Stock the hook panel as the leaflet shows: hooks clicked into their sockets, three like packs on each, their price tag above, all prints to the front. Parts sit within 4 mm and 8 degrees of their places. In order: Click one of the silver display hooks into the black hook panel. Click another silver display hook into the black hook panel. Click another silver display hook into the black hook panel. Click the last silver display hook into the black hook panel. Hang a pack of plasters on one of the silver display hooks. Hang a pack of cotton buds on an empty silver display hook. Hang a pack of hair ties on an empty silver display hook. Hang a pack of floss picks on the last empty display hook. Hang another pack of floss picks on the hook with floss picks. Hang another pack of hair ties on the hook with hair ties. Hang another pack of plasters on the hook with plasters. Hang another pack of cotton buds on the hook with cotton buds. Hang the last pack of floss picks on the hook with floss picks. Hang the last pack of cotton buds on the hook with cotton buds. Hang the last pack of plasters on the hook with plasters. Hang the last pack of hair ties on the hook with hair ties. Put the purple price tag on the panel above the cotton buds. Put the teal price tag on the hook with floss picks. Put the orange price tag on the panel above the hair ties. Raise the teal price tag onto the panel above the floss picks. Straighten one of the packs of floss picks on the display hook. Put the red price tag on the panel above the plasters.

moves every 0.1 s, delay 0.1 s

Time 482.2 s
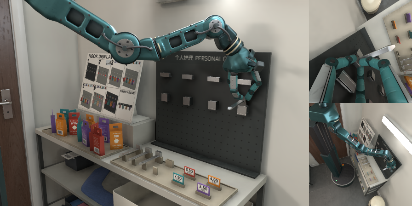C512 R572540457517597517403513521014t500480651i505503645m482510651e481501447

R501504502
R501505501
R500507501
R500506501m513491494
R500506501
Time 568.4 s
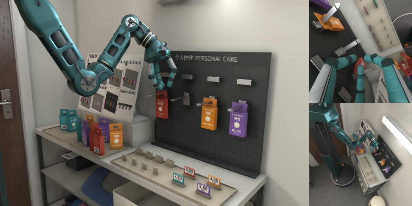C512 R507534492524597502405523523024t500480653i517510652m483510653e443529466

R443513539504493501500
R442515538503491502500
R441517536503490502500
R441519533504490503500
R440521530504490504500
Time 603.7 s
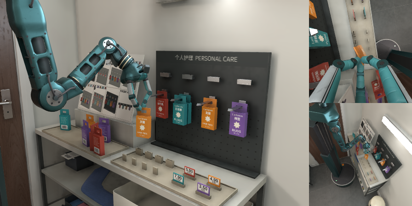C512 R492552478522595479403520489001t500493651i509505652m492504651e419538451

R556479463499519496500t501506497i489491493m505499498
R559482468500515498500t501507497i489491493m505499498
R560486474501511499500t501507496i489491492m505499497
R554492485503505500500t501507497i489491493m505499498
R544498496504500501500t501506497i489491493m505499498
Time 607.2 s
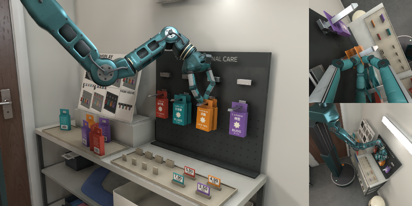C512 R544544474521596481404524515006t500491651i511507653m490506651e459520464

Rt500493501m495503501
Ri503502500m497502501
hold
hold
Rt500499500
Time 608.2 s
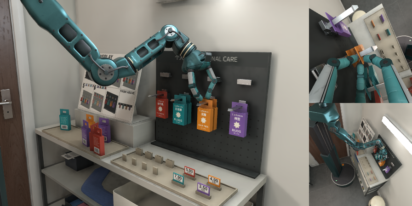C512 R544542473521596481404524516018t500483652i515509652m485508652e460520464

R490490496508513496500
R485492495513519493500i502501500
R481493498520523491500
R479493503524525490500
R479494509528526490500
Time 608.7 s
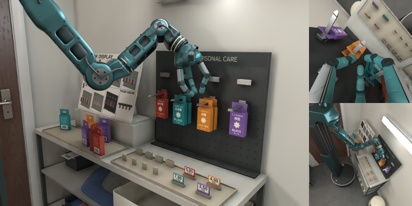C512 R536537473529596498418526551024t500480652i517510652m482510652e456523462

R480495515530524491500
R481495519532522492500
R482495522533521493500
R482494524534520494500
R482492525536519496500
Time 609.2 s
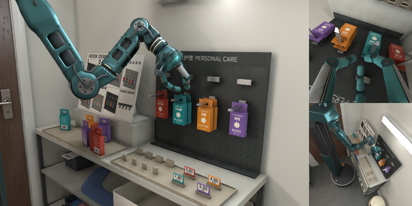C512 R527533483551579533450495587024t500480652i517510652m482510652e445530459

R481492525536518498500
R481492524536517501500
R480493523536517503500
R479493521536518506500
R478495519535518509500
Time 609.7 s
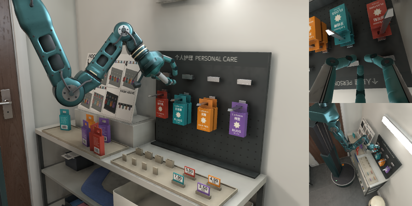C512 R516528496567548556480439576024t500480652i517510652m482510652e433535455

R478498516535518511500
R477502514533518514500
R476505512532518517500
R475509510530518520500
R474513508527519522500
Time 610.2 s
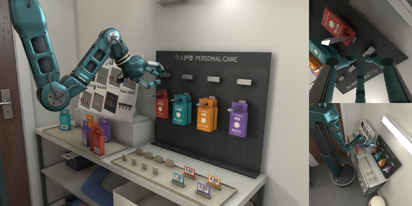C512 R504528505577531555519405526024t500480652i517510652m482510652e422538451

R472517507525520524500
R471520506523520526500
R469523505520521528500
R467526504517521530500
R465528502514522531500
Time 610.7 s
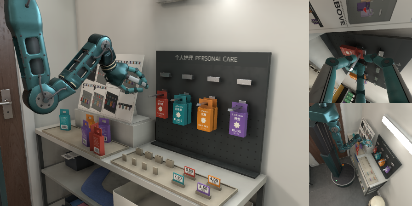C512 R488539508578548541560425473024t500480652i517510652m482510652e414539447

R463529501512522531500
R461529501509523532500
R460528500507524532500
R459527499504525531500
R459525499502526531500
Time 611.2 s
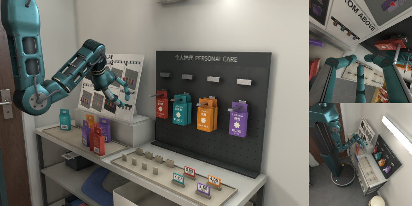C512 R467555508554581523569473433024t500480652i517510652m482510652e410539443

R460523501500527530500
R462520501499528528500
R466517503498528525500
R472514504497527521500
R480510505497522516500
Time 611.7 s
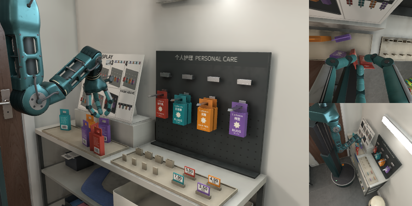C512 R446567508514599504533499406024t500480652i517510652m482510652e409539441

R487506504498515510500
R493503502499508505500
R497501501500503502500
hold
hold
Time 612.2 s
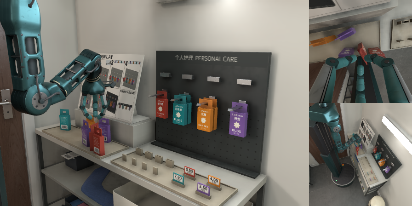C512 R440569509500600500514500401024t500480652i517510652m482510652e409539442

hold
R501504500500501500500
R501509499500502501500
R501514499
R501517499501501500500
R500513499
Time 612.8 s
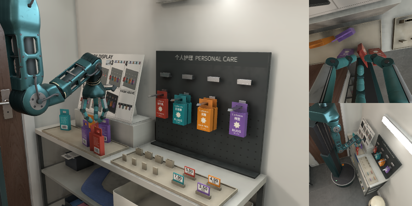C512 R440574509499600500512500401024t500480652i517510652m482510652e408539441

R500506500
hold
hold
R500500500t500502500i498499500m501499500
Rt500505500i496498500m503498500
hold
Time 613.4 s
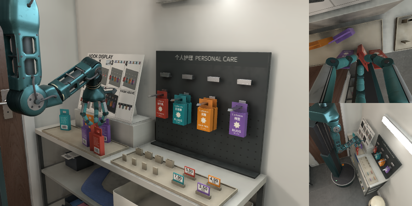C512 R440576509500600501512501401022t500481652i517510652m483510652e407539439

Rt500505500i496498500m503498500
Rt500505500i496498500m503498500
Rt500505500i496498500m503498500
Rt500505500i496497500m503498500
Rt500505500i496497500m504498500
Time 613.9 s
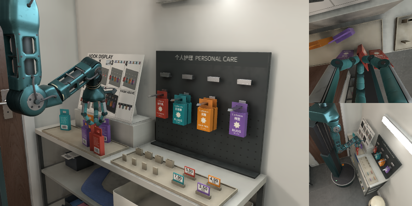C512 R440576509500600501512501401009t500489652i511506653m487507652e407539439

Rt500505500i495497500
Rt500499500i500500499m504498500
Rm504498500
Rm505497500
Rm505497500
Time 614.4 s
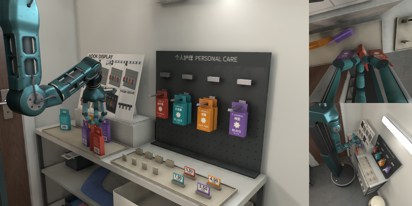C512 R440576509500600501512501401005t500490653i511506653m491505653e407539439

R500498500t500503499i496498498m502499498
R500489500t500506497i492495496m506497495
R501478500t500509496i488493494m509495493
R504471501501502502500t500509496i488493494m510494494
R508468501504503503500t500508496
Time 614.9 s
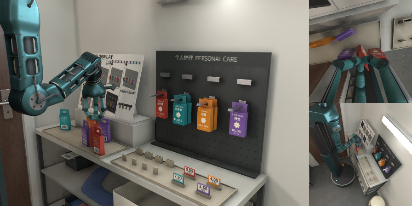C512 R441570509500600501512501401001t500492652i510506652m494504652e408539441

R518470499508505506500
R528471497512508508500
R540467490515509506500
R549464481516508501500
R555465469513507493500
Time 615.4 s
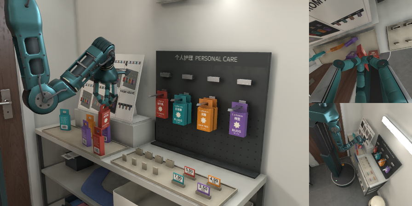C512 R455553507491597522498522403000t500492652i510505652m494503652e414539446

R558469460509506486500
R557475453504505480500
R555481448498504475500
R552485445491502471500
R550487443485501470500i489494493
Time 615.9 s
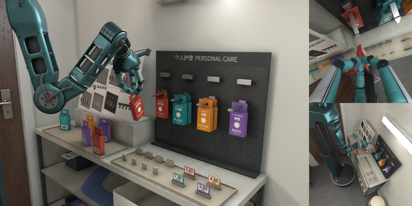C512 R486538484525592531500532405000t500492652i510505652m494503652e424538445

R547487441479500469500
R544486439473498468500
R538485442467495469500
R533484446463493472500
R526483454460490476500
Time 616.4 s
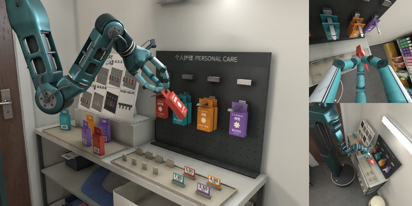C512 R510530451572570497511484402000t500492652i510505652m494503652e428537441

R521483461459488480500
R516485470458486485500
R512488478457484489500
R509492487456482494500
R506495493457481498500
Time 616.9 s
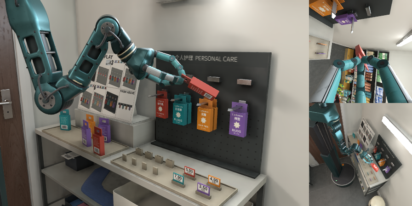C512 R520521434592534480518419444000t500492652i510506652m494503652e427537441

R504499499458479501500
R502504504459478505500
R499508508461477508500
R496511510462476511500
R493515512463476513500
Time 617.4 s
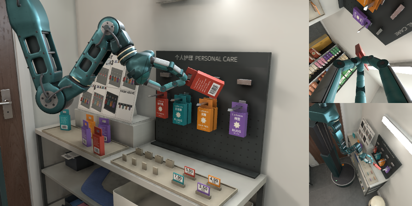C512 R521523435595531496531408524000t500493652i510506652m494503652e427537442

R491518513464476515500
R488519513465475518500
R486520514467474520500
R484520514468474521500
R482519513469474522500
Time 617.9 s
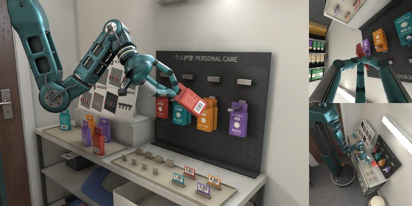C512 R515534442578561508526455586000t500492652i509505652m494503652e428537445

R480517512471473523500
R478515513472473524500
R479513516473472525500
R481509520475470525500
R484506526478467525500
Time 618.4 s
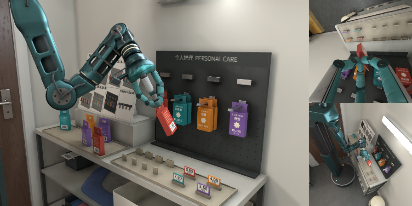C512 R503543449542591498484509598000t500492652i509505652m494503652e430536450

R487504531481465524500
R492502540486463522500
R496500549491461520500
R500499558497461517500
R501498562503462514500
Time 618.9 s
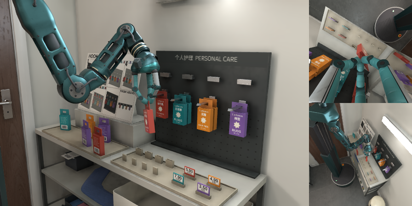C512 R497544470508599487422514560000t500492652i509505652m494503652e436533460

R500497555506469511500
R499497543507477508500
R499498526505487505500
R499499511503494502500
R500499503
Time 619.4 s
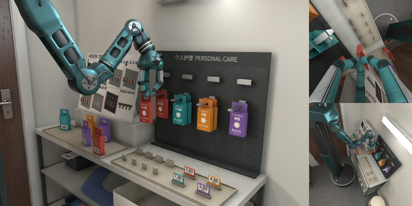C512 R497543493496600494402497521000t500492652i509505652m494503652e442528469

R500499500502500500500
hold
R500500500
hold
R502500502501500500500
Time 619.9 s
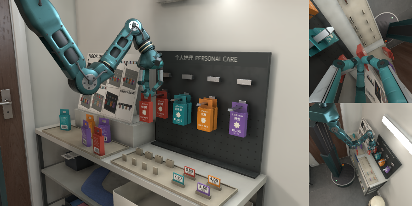C512 R497543494496600496402497521000t500492652i509505652m494503652e443528469

R506500506502500500500
R511500511503501501500
R515500515503501501500
R517500519502500500500
R517500520501500499500
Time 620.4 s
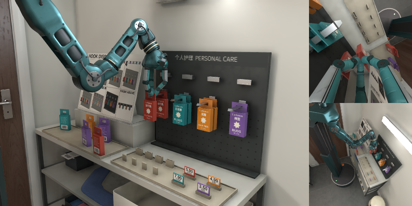C512 R502543499495600500402495521000t500492652i510505652m494503652e446526471

R514500517501500499500
R511500512501500499500
R506500507501500499500
hold
R500500500
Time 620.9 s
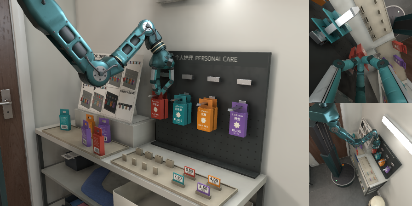C512 R508543506496600501402496521000t500492652i510505652m494503652e450522475

R500500500
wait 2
R500500501
R501500501
R501500501
Rt500507496i489494494m509495494
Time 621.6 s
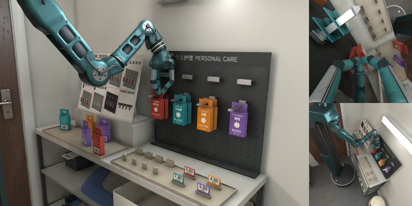C512 R508543506496600502402496521000t500492652i510506652m494503652e450522475

Rt500503498i493496496m505497496
Rt500495500i500500499m497502499
Rt500491501i505503500m491505501
Rt500490501i506503500m491505501
Ri505503501m492505502
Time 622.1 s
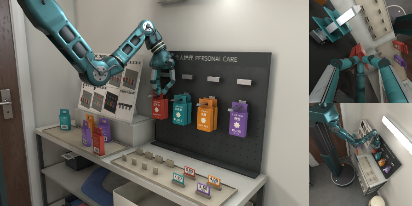C512 R508543506496600502402496521010t500486652i512507652m489506651e450522475

Rt500498500m495503501
Ri501500500m496502501
hold
hold
hold
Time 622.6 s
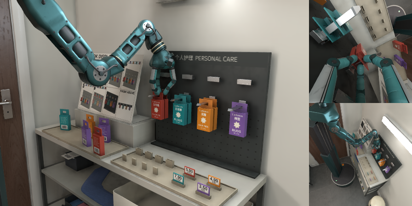C512 R508543506496600502402496521020t500482652i515509652m484509652e450522475

R500497500
R499493500
R497488498500499499500m501500500
R494486495500499497500t500498500i502501500m499500500
R484486491500498495500
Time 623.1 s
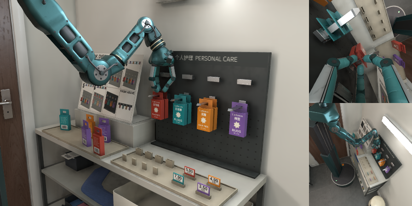C512 R507539506498600502402497520020t500482652i515509652m483510653e450521476

R472489491499497494500t500498500
R455498499497496494500
R441508509495496495500
R436518517495496496500
R438524522495496497500
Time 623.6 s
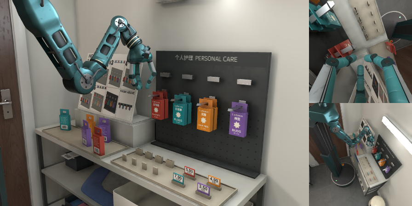C512 R486538505509600498401509514024t500480652i517510652m482510653e437529474

R442530525494496498500
R445534527494495497500
R447537528494493496500
R450538529495492495500
R456537529497492495500
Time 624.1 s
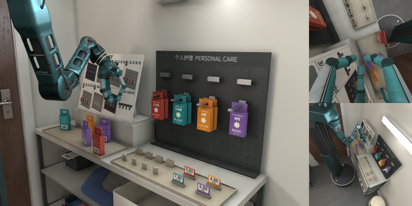C512 R456556519517598488402517503024t500480652i517510652m482510653e417534470

R464534527499493496500
R475526522500494498500
R485518516500496500500
R492509509
R497503503
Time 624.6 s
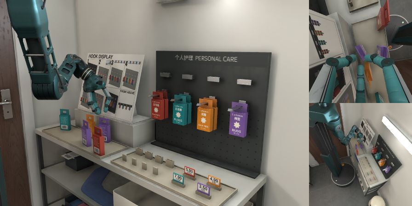C512 R441570531524596487403523492024t500480652i517510652m482510653e410534472

hold
hold
R501500500
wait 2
R500500500
R500502500
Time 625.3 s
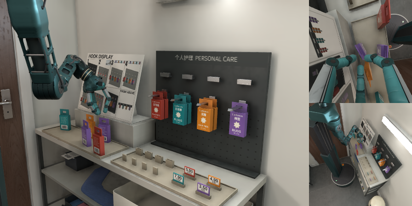C512 R441570531523597488403522492024t500480652i517510652m482510653e410534473

R501505499501500500500
R503510498
R505515497
R505515498
R502509499
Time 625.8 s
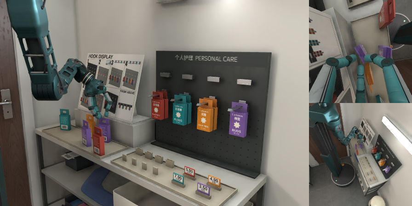C512 R442575530523597489403522492024t500480652i517510652m482510653e410534471

R501504500
R500501500
hold
Rt500503500i498499500m503498500
Rt500505500i496498500m505497500
Rt500505500
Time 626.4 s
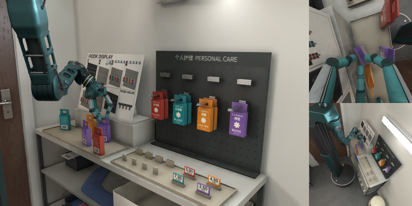C512 R443577530523597489403522492023t500480652i517510652m483510653e411534470

Rt500505500i496498500m505497500
Rt500505500i496498500m505497500
Rt500505500i496498500m505497500
Rt500505500i496498500m505497499
Rt500505500i496498500m505497499
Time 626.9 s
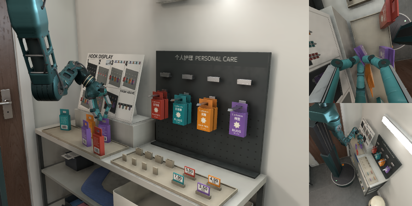C512 R443577530523597489403522492008t500489653i511507652m490506653e411534470

Rt500505500i500500499m505497500
Rt500502498i496498498m503498498
Rt500505496i492495495m507496495
Rt500508494i488493493m510494492
Ri488493493m510494493
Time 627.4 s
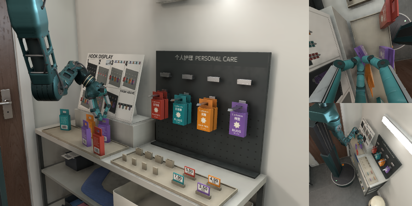C512 R443577530523597489403522492002t500492652i510506652m493504652e411534470

hold
R500497499
R500495499
R500495496
R501496490500501500500
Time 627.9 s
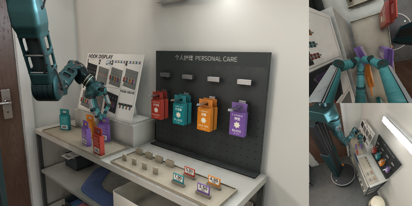C512 R443576530523597489403522492000t500493651i510506652m494504652e411535470

R502498480498502501500
R502499473497503501500
R502500469498503501500
R502500470498503501500
R502502479498502501500
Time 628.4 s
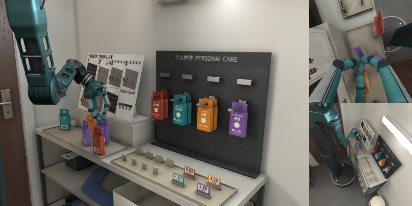C512 R443575519522597486402521495000t500493651i510506652m494504652e411537462

R501503488
R500504495499501500500
R500505499t500507497i489494494
Rt500502498i494496496m505497496
Rt500494500i502501499m496503499
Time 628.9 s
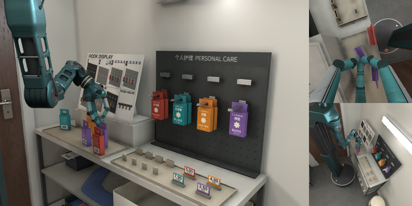C512 R444576513520596483402520497000t500493651i510506652m494504652e411538457

R500500500t500488501i507504501m489506501
Rt500488502i508505501m488507502
Rt500492501
Rt500497500i503502500m497502500
hold
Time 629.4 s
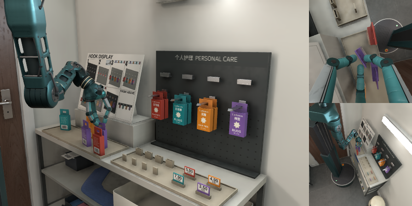C512 R444577513520596483402520497023t500480653i517510653m483510653e411538457

hold
Rt500501500
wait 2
R499494501501500500500
R498487502502502500500
R498484501506506499500
R500484499512510498500
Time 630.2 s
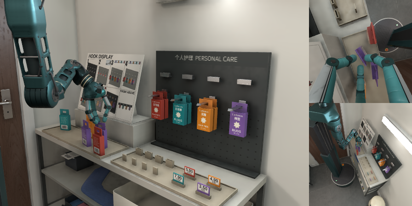C512 R443574513520597484402520498024t500480652i518510652m483510652e411538458

R502488497519515498500
R504492496525520498500
R504493497528523500500
R504493500530524503500
R503492504530525506500
